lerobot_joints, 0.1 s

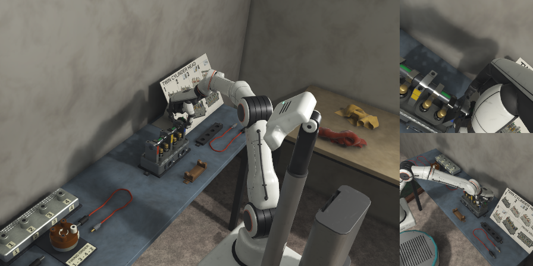R joints 34 29 82 21 52 -75, 693 -294 989, 1 0 -100, 99 14 1, 33, tips 20 30 176, 20 104 178, 9 64 89, -14 61 80, -31 59 72. Torso joints 479. Base. Camera -359 993 2146, 47 -66 -59, -77 -64 9
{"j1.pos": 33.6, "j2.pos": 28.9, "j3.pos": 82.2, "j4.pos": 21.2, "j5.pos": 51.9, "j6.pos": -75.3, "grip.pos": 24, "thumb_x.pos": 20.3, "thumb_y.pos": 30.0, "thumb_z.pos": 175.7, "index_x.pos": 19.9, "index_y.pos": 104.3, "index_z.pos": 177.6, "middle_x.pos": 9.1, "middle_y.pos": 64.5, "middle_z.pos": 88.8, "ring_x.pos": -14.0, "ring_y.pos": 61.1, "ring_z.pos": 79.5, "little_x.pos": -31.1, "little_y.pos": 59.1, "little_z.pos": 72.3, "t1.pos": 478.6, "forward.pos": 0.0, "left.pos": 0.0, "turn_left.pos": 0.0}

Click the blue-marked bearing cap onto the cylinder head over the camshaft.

{"j1.pos": 33.6, "j2.pos": 29.3, "j3.pos": 82.1, "j4.pos": 20.9, "j5.pos": 52.2, "j6.pos": -75.2, "grip.pos": 13, "thumb_x.pos": 24.7, "thumb_y.pos": 67.0, "thumb_z.pos": 165.3, "index_x.pos": 25.9, "index_y.pos": 66.0, "index_z.pos": 167.0, "middle_x.pos": 9.1, "middle_y.pos": 64.5, "middle_z.pos": 88.7, "ring_x.pos": -14.2, "ring_y.pos": 61.4, "ring_z.pos": 79.2, "little_x.pos": -30.6, "little_y.pos": 59.1, "little_z.pos": 72.3, "t1.pos": 477.7, "forward.pos": 0.0, "left.pos": -0.1, "turn_left.pos": 0.0}
